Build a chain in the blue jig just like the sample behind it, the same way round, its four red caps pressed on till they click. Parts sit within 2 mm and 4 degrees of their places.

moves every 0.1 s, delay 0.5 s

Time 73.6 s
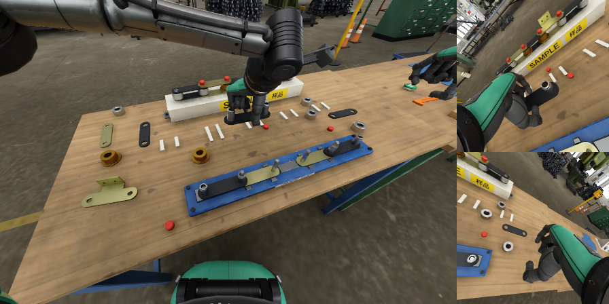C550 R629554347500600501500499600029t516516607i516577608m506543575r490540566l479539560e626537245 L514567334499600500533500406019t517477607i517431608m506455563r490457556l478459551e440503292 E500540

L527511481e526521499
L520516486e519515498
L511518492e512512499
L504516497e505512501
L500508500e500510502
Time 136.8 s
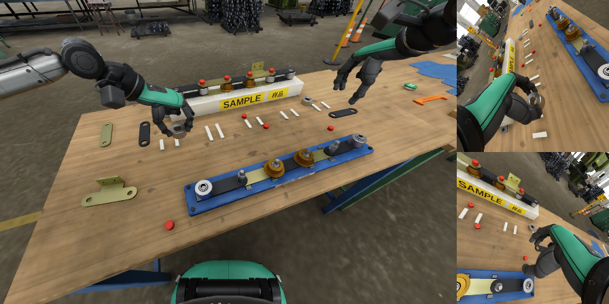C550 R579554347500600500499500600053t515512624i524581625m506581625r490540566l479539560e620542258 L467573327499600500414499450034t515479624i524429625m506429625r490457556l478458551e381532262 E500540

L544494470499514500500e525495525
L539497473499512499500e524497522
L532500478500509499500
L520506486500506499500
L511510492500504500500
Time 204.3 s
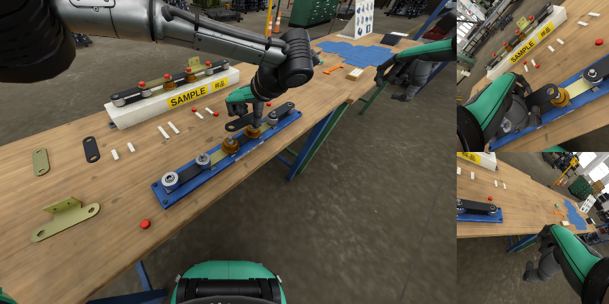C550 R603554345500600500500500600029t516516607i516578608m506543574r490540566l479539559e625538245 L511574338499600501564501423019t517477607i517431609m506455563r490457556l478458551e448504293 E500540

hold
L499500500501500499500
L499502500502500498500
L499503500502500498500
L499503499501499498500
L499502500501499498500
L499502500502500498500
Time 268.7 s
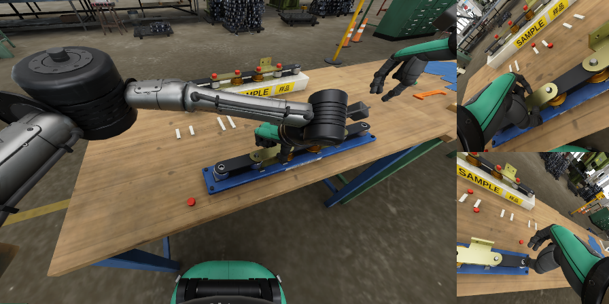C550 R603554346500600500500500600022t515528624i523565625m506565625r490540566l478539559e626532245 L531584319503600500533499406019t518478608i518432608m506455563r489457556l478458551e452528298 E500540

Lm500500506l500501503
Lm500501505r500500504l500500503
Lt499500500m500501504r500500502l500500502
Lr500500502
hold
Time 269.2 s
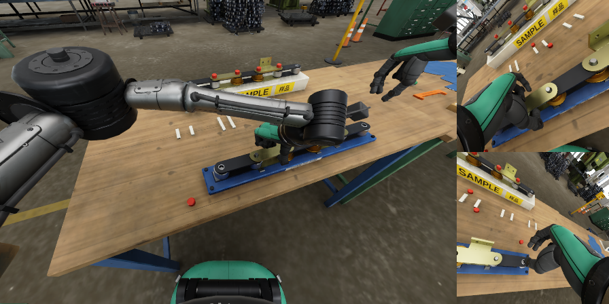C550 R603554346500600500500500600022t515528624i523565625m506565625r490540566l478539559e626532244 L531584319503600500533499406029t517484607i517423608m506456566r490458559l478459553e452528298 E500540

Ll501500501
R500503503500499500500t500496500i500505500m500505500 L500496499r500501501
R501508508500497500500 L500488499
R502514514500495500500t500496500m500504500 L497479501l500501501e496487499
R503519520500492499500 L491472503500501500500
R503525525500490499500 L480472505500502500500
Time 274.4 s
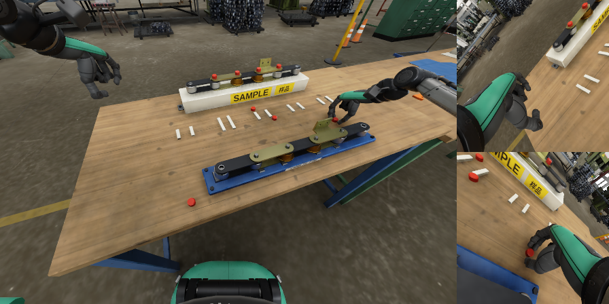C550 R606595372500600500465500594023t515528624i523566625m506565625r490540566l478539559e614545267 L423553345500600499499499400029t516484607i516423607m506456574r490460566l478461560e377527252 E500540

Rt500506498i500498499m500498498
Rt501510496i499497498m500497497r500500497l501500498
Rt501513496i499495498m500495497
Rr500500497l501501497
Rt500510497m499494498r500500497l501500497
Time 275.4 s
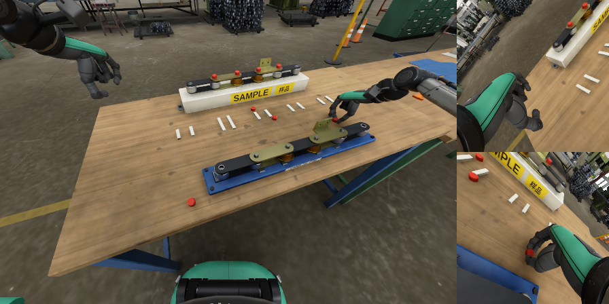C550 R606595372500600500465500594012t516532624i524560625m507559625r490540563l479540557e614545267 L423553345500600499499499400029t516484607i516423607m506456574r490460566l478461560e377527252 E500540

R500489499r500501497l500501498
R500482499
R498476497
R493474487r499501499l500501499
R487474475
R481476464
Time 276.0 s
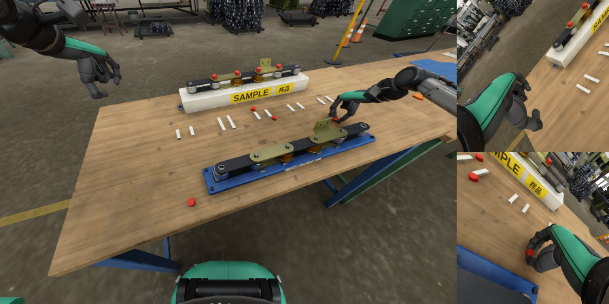C550 R606595372500600500465500594012t515532624i524560625m506559625r490541558l479539553e614545267 L423553345500600499499499400029t516484607i516423607m506456574r490460566l478461560e377527252 E500540

R478479458500500500500
R477481457
R477482459
R480486464
R484492471
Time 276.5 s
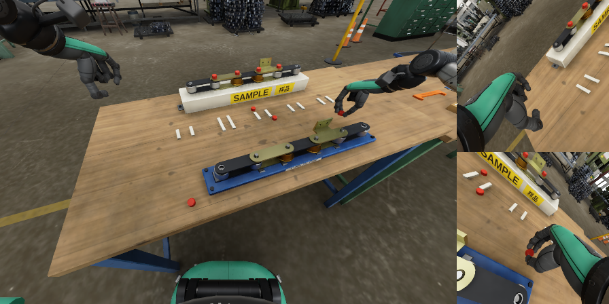C550 R604583367500600500465500594012t515532624i524560625m506559625r490542556l478541551e618541261 L423553345500600499499499400029t516484607i516423607m506456574r490460566l478461560e377527252 E500540

R489501480
R494508489
R498508496
R499503499
hold
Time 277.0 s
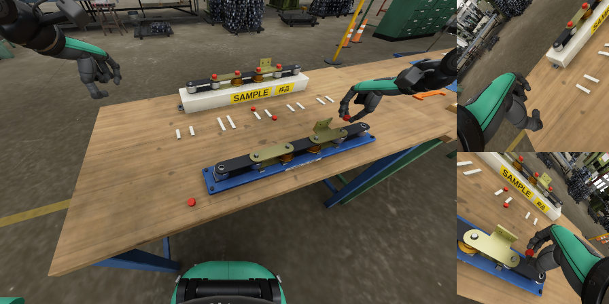C550 R592573346501600501466499594012t515532624i524560625m506559625r490542556l478541551e626535244 L423553345500600499499499400029t516484607i516423607m506456574r490460566l478461560e377527252 E500540

hold
hold
hold
hold
hold
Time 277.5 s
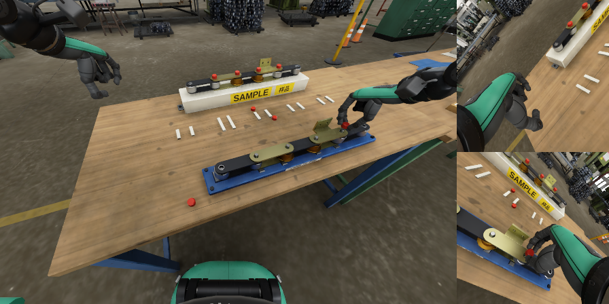C550 R589575340500600500466500594012t515532624i524560625m506559625r490542556l478541551e627534239 L423553345500600499499499400029t516484607i516423607m506456574r490460566l478461560e377527252 E500540

R500500500
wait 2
R501502501
R502505501
R502507500
R501507500
R500507500
R500506500
R500504500
hold
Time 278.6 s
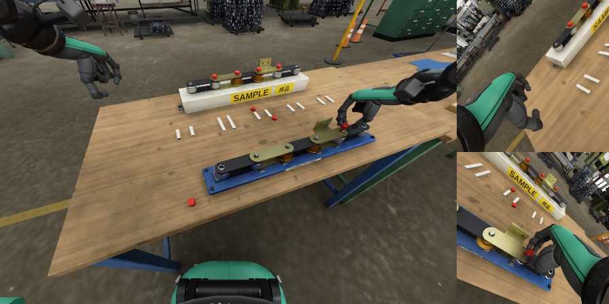C550 R590576341500600500465500594012t515532624i524560625m506559625r490542556l478541551e627534239 L423553345500600499499499400029t516484607i516423607m506456574r490460566l478461560e377527252 E500540

hold
hold
hold
Rt500505499i499497499m500498499r500501500
Rt500501500i500500501m500499500r500500499
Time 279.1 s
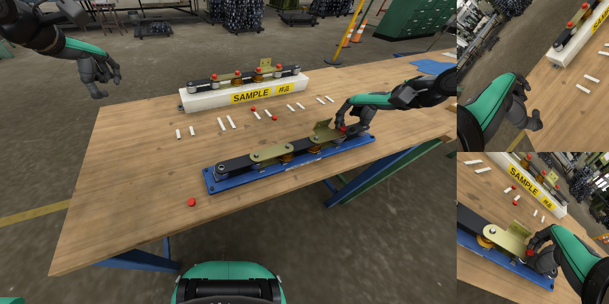C550 R590579341500600500465500594012t515532624i524560625m506559625r490542556l478541551e627535239 L423553345500600499499499400029t516484607i516423607m506456574r490460566l478461560e377527252 E500540

Rt500499500i500501500m500501500r500499500
Rt500499500i500502500m500502500r500499500
Rt500498500i500502500m500503500
Rt500498500i500503500m500503500r500501500
Rt500493500i500507500m500509500r500499502l500500502
Rt500494500i500507500r500499506l500499503
Rt500496500r500499504
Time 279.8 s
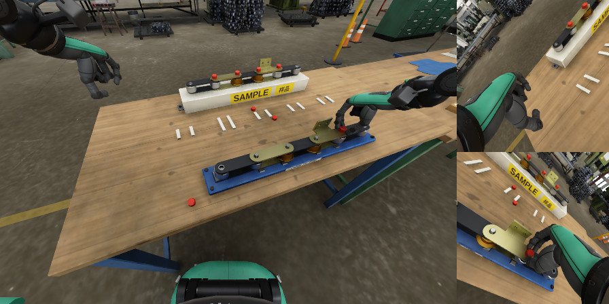C550 R590579341500600500466500594015t515530624i524561625m506560625r490541556l478541551e627535239 L423553345500600499499499400029t516484607i516423607m506456574r490460566l478461560e377527252 E500540

Rr500500503l501498505
Ri500501500r500501504l501500503
Rl500500503
Rl500500502
Rr500500502
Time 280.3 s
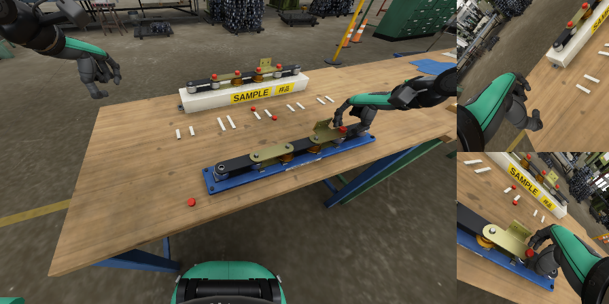C550 R590580341500600500466500594030t515524624i524568625m506569625r490540560l478541554e627535239 L423553345500600499499499400029t516484607i516423607m506456574r490460566l478461560e377527252 E500540

hold
Rr500499501l501500501
hold
R500496500
R500489499
R498487503
R496490509
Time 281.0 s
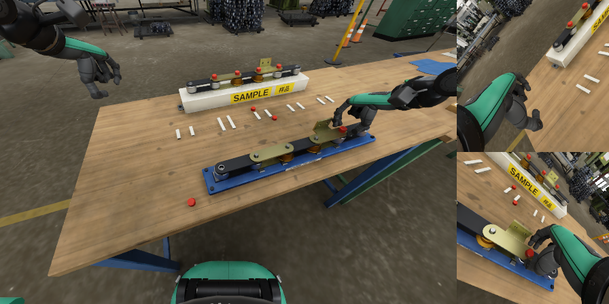C550 R590579341500600500465500594031t515523624i524570625m506570625r490541565l478539559e627535239 L423553345500600499499499400029t516484607i516423607m506456574r490460566l478461560e377527252 E500540

R495497513
R496503513
R496507510
R498510504
R500510500
R501510500t500503500
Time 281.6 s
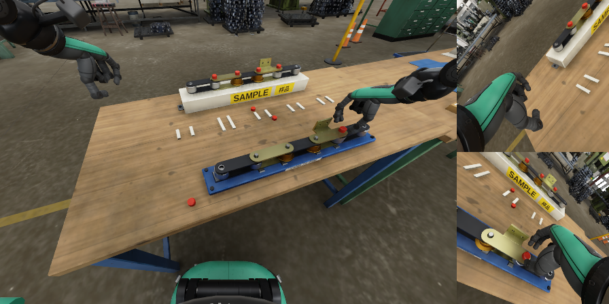C550 R589575343500600500465500594031t515523624i524570625m506570625r490540566l479540559e627535241 L423553345500600499499499400029t516484607i516423607m506456574r490460566l478461560e377527252 E500540

hold
Rt501503500
hold
R501506500t501504500
R500501500
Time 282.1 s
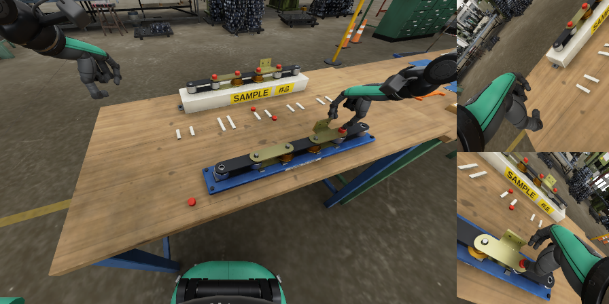C550 R588577347500600500466500594033t514522624i524570625m506570625r490540566l479540559e626537246 L423553345500600500499500400029t516484607i516423607m506456574r490460566l478461560e377527253 E500540

R501497498
R503496494t501504500
R504496489t500501500
R504498486t500499500
R504502488t500498500
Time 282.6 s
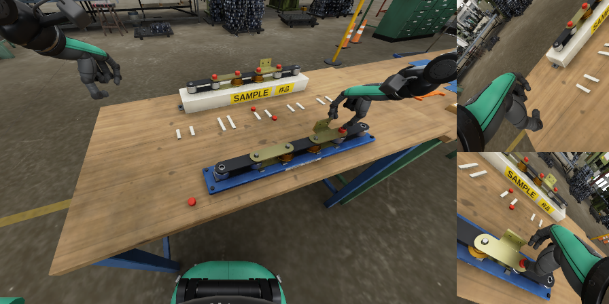C550 R588577347501600500466501594032t514523624i524570625m506570625r490540566l479540559e626537246 L423553345500600499499499400029t516484607i516423607m506456574r490460566l478461560e377527253 E500540

R503508493t500498500
R502511497
R500512499
R500509500
hold
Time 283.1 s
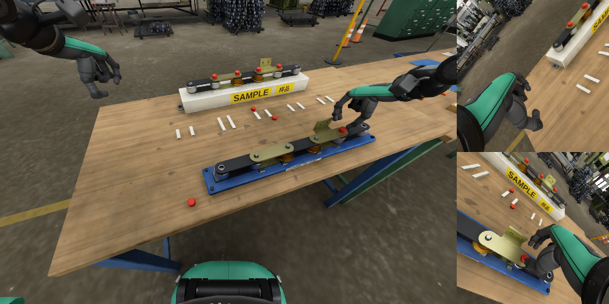C550 R589575343500600500466500594029t515526624i524570625m506570625r490540566l479540559e627535241 L423553345500600499499499400029t516484607i516423607m506456574r490460566l478461560e377527252 E500540

hold
Rt500503500i500497500m501497500
Rt500505500i500495500m501495500
Ri500495500
Rt500499500i500500499m500495500
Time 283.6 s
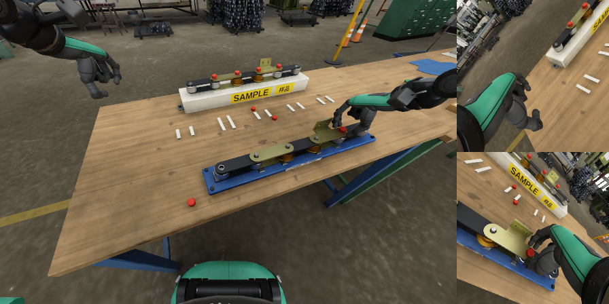C550 R590580341500600500465500594031t515524624i524570625m506570625r490540566l479540559e627535239 L423553345500600499499499400029t516484607i516423607m506456574r490460566l478461560e377527252 E500540

Rt500503499i500498499m499498499
Rt501509498i499495499m499495498r500500498l500500499
Rt501517495i499491498m499492496r500500497l500500497
hold
Rt501516495i499492498m500491496r500500497
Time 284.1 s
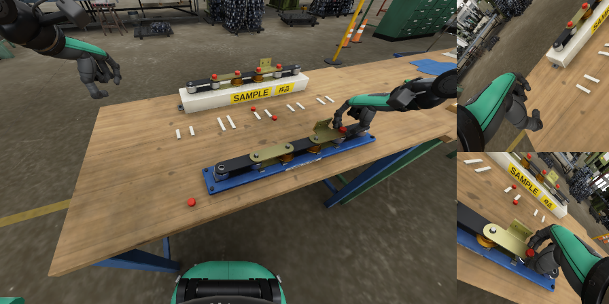C550 R590580341500600500466500594024t515527624i524566626m507566626r490540566l479540559e627535239 L423553345500600499499499400029t516484607i516423607m506456574r490460566l478461560e377527252 E500540

Rr500500497l501501498
Rl501501498
Rr500500497l501501498
Rl500500498
R500500499r500501497l500500498
R500499499
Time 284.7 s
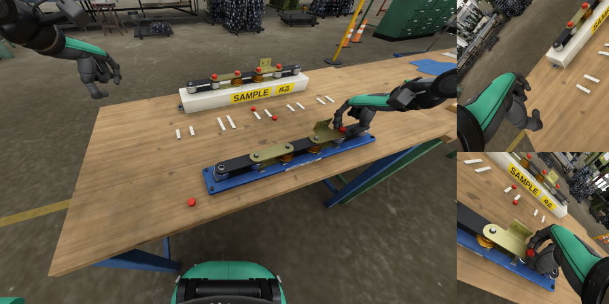C550 R590580341500600500466500594020t515530624i524564625m506565625r490540563l479540556e627535239 L423553345500600499499499400029t516484607i516423607m506456574r490460566l478461560e377527252 E500540

R500497499500500499500r500501498l500501498
R500496499
R500495500
R500495500500500500500r499501499
hold
Rt502514496i499493498m500495499r500502499
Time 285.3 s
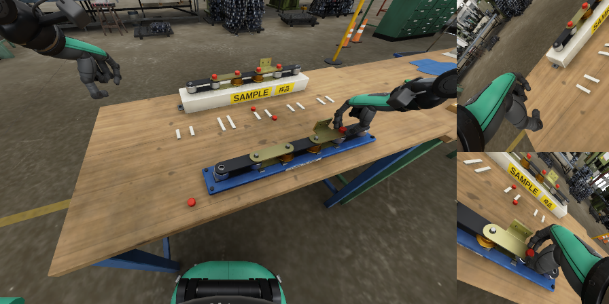C550 R590580341500600500466500594020t515530624i524564625m506566625r490541558l479541553e627535239 L423553345500600499499499400029t516484607i516423607m506456574r490460566l478461560e377527252 E500540

Ri499492498
hold
Rt502515495i499491497m500495498
R499498500
hold
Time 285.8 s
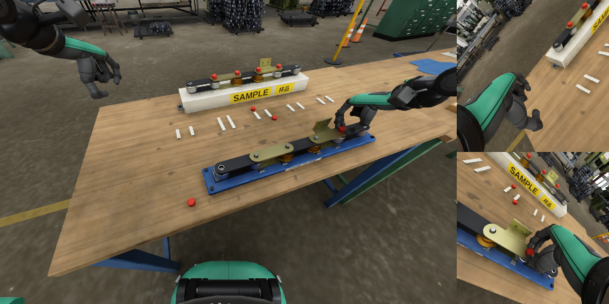C550 R590579340501600500466500594012t515534623i524562625m506560623r490542556l478542551e627535239 L423553345500600499499499400029t516484607i516423607m506456574r490460566l478461560e376527252 E500540

Rt501512496i498493498m500496499
Rt500504499i499498500m500499500
Rt500499500i500501500m500501500
Rt500499500i500501500m500501500
Rt500499500i500502500m500502500
Rt500498500i500503500m500503500
Rt500494500i500506500m500507500r500499501l500499501
Rt500494500i500506500m500507500r500499502l500499504
Rm500506501r500498506l500499503
Rt500497500r500499504l501499506
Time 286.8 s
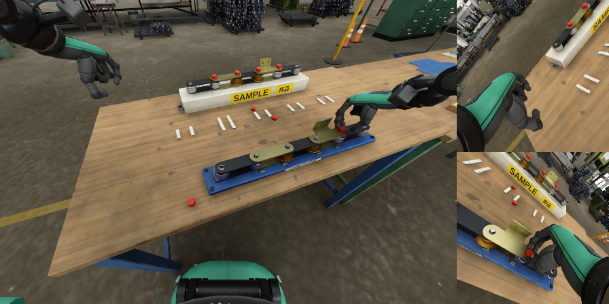C550 R590579341501600500466500594015t515531624i524562625m506560624r490543556l478542551e627535239 L423553345500600499499499400029t516484607i516423607m506456574r490460566l478461560e377527252 E500540

Rr500497504
Rr500498503
Rr500499503l500500502
hold
Rl500499501
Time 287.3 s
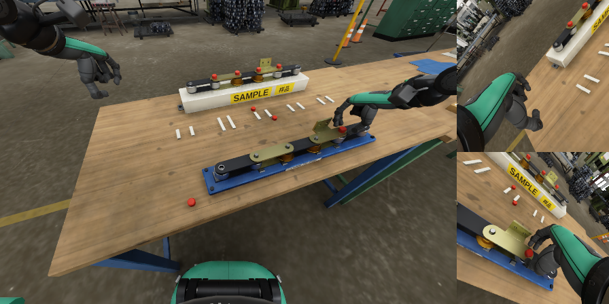C550 R590579341501600500466500594028t515526624i524569625m506568624r490542558l478540554e627535239 L423553345500600499499499400029t516484607i516423607m506456574r490460566l478461560e377527252 E500540

R500498499r500501502
R500491500
R499483501
R493477505500503500500
R486475510500507500500e497499516
R477482517500512500500
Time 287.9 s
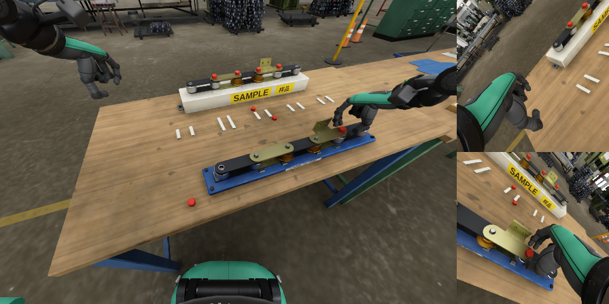C550 R590579341501600500466500594030t515524624i524569625m506569625r491539564l479539559e627535239 L423553345500600499499499400029t516484607i516423607m506456574r490460566l478461560e377527252 E500540

R470491524500516500500
R465498528500518500500
R463499529501519500500
R463500529501519500500
R462501529500519500500
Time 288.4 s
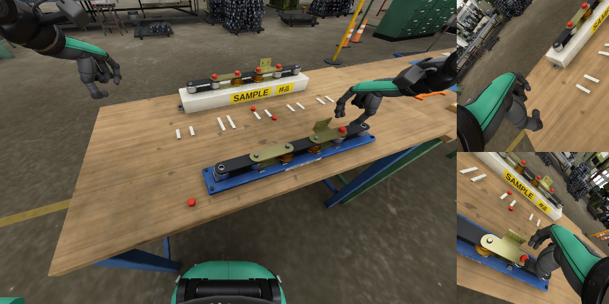C550 R587570343501600500470500596030t515524624i524569625m506569625r491540566l479539560e626534243 L423553345500600499499499400029t516484607i516423607m506456574r490460566l478461560e376527252 E500540

R462503529500519500500
R462508529501519499500e463502541
R464516528501519499500e461502537
R467523526501517500500
R476529519500513500500
